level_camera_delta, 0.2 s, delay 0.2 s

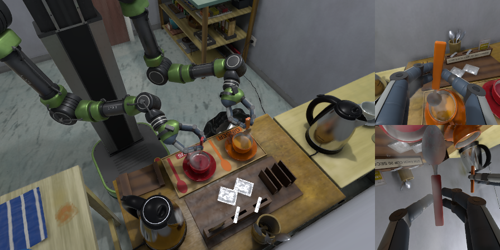R 26 664 425, 93 25 -28, 34 -24 91, 11, tips 0 -14 145, 12 15 146, -12 14 146. L 201 662 508, 40 33 -85, -90 28 -32, 11, tips 0 14 145, 12 -14 147, -12 -14 146. Base. Camera 865, -2 80 61, 100 3 0

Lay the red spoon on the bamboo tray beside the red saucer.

R468501500573532448489t500514494i500488495m500484493 L465511503533535418489t500485493i500514495m500513495 B500500500
